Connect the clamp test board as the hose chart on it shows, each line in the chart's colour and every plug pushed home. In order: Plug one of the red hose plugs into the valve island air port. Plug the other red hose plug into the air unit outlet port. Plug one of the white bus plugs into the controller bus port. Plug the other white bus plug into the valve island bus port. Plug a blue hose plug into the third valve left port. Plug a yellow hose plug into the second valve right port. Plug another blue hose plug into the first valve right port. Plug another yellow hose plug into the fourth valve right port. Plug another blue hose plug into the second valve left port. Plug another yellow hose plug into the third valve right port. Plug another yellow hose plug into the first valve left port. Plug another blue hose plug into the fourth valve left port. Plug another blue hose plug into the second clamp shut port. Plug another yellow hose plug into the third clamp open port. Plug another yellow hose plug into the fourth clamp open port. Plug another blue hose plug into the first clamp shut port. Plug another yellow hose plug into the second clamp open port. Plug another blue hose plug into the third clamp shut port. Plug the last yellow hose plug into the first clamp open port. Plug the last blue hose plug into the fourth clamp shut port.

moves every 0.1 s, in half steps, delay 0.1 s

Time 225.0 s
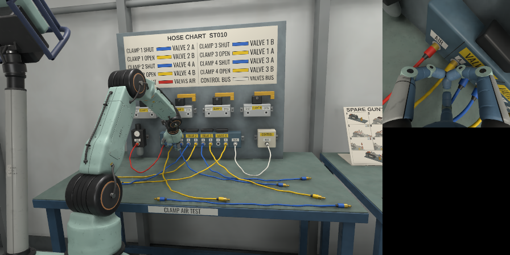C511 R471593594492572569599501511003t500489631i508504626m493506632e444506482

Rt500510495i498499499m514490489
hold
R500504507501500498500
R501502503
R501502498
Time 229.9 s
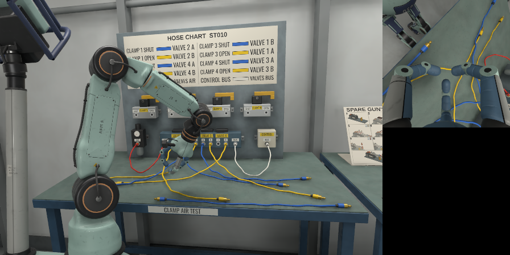C511 R474589491449584517489474596024t500480633i517510633m482510633e438491452

R503550443500474493500
R500568462498484496500
R496568481
R493554493
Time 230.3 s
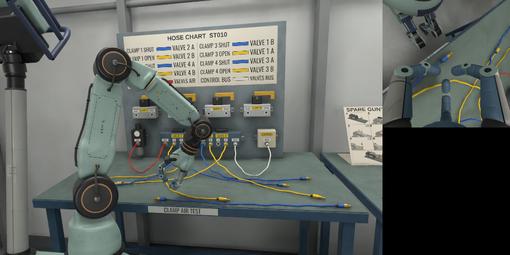C511 R474601480450586509472475593024t500480633i517510633m482510633e440492453

R494536499
R497522501
R499512502
R500504500
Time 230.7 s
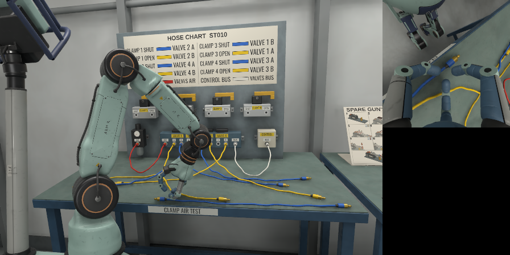C511 R473608480450586508472475593024t500480633i517510633m482510633e445493455

hold
hold
R500500500
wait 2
R496504502
R493508503
R492508502500498500500
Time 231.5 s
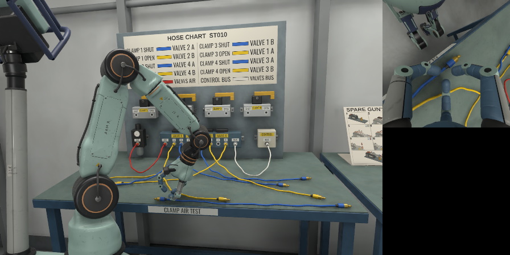C511 R473608480451587508472475593024t500480633i517510633m482510633e445493456

R492508502
R493508503
R493508503501498498500
R492508502
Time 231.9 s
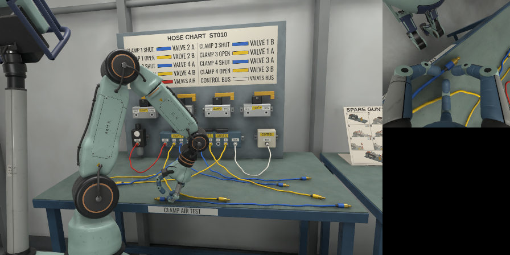C511 R471610481451587508471475593024t500480633i517510633m482510633e445494456

R492508502
R493508503
R495508504
R496510502500498500500
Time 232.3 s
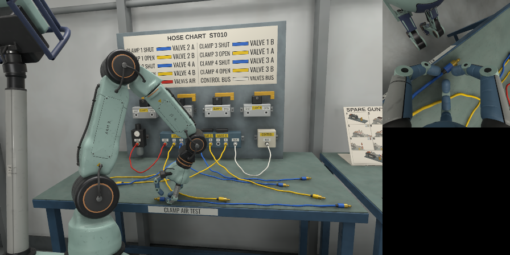C511 R469612481451587508470475592024t500480633i517510633m482510633e445494456

R497510501
R498510499
R500508500
R500500500
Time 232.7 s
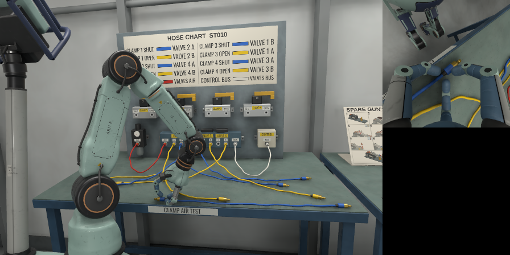C511 R469614481451587507469475592024t500480632i517510632m483510633e446494457

hold
hold
hold
R500500500
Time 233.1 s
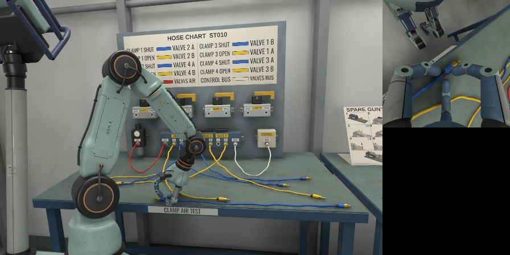C511 R469614481451587507469475592024t500480633i517510632m482510633e446494457

hold
R500502500t500504500i496498500m505498500
R500506500
R500510500t500504500m505497500
R500512500t500504500m505497500
R500514500t500504500m505497500
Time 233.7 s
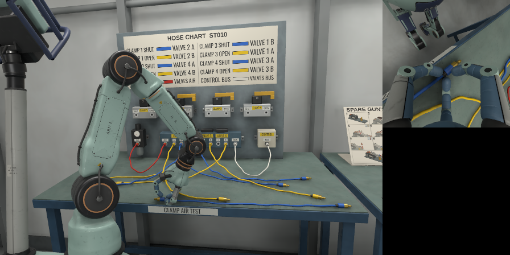C511 R469614481451587507469475592018t500484633i517510632m487508633e446494457

R500514500t500504500i496498501m505497499
R502514501t500498500i500501501m505497499
R501514503m505497499
Rt500502499i496498500m504497497
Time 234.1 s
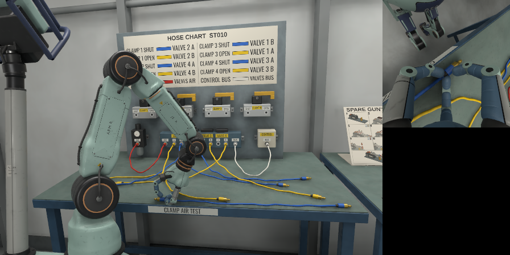C511 R469615481451587507469475592013t500487632i519510631m492505633e447494458

Rt500506497i491496497m508495493
R499510502t500510495i486493493m512493489
R499500502
R499486502500500500500i487494495
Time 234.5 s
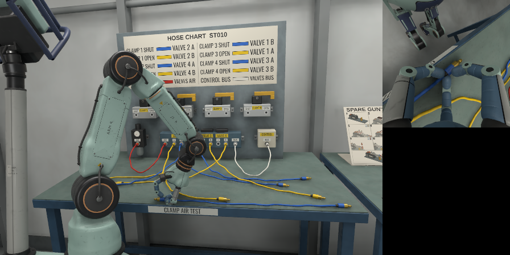C511 R469615481451587507469475592009t500488631i515508627m493505632e447495458

R500470500i494497499
R506458499t500505497i500501503m509492493
R510450499t500506497
R512452500i500501502
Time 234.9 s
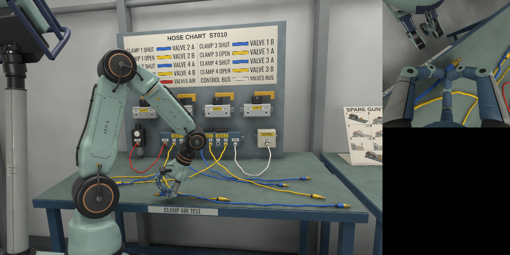C511 R470608481451587507469475592003t500489631i508504626m494506633e443493455

R506472499t500504498i503502503m506494495
Rt500503499i503502503m505494496
hold
hold
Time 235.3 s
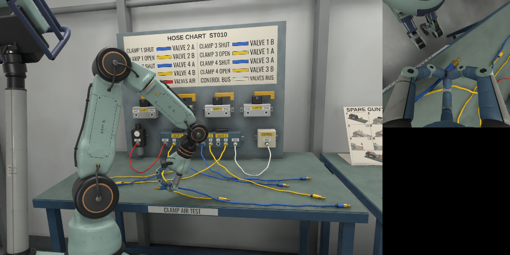C511 R471603481451587507469475592005t500489632i510505628m493506634e440492453

R504494512502508501500t500504498m506494495
R509486527502516501500
R514478542502526501500
R518472554503532502500
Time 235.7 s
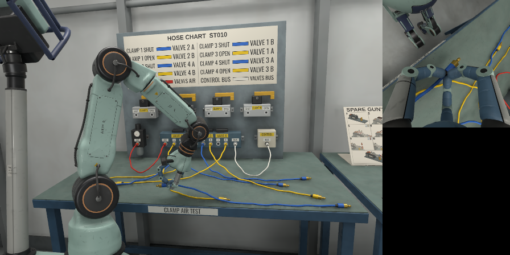C511 R472600485451587512478474594005t500489633i510506629m494506634e440492454

R519472557505534503500
R518472558505536503500
R520472559505538503500
R521472558505536503500
